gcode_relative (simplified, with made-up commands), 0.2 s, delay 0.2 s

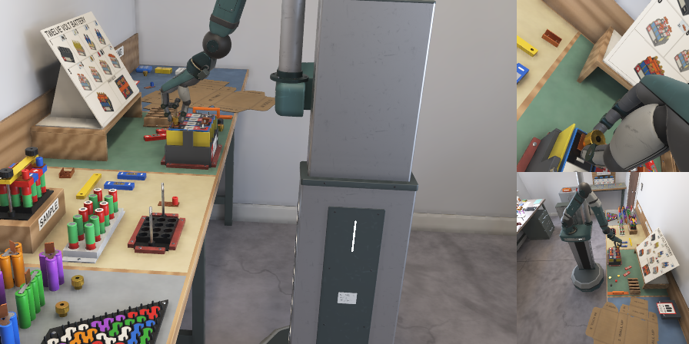R 144 477 954, 1 0 -100, 19 98 0, 7, tips 16 31 125, 16 62 126, 7 44 73. Base. Camera -1415 192 1431, 93 3 -37, 5 -100 4

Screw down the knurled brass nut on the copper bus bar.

G91 G1 X0.0 Y0.0 Z0.0 A0.0 B0.0 C0.0 S13.5
M100 (thumb) -8.2 1.2 0.0
M100 (index) 7.0 -1.1 0.0
